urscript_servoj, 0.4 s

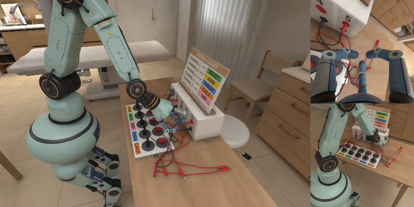R joints 32 16 133 -35 -24 100, 447 -235 145, 67 -20 -72, -10 -98 17, 21, tips 0 -18 133, 16 9 132, -16 10 133. Torso joints 272. Base. Camera 232 -704 612, 18 80 -57, 97 -24 -2
servoj([0.5551, 0.2868, 2.3205, -0.6105, -0.4211, 1.7485])
rq_move(217)
set_thumb([0.000, -0.018, 0.133])
set_index([0.016, 0.009, 0.132])
set_middle([-0.016, 0.010, 0.133])
set_torso([0.272])
set_base([0.000, 0.000, 0.0000])

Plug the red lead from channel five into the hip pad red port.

servoj([0.5545, 0.2981, 2.1624, -0.5552, -0.0169, 2.0912])
set_thumb([0.000, -0.019, 0.132])
set_base([0.000, 0.000, 0.0004])
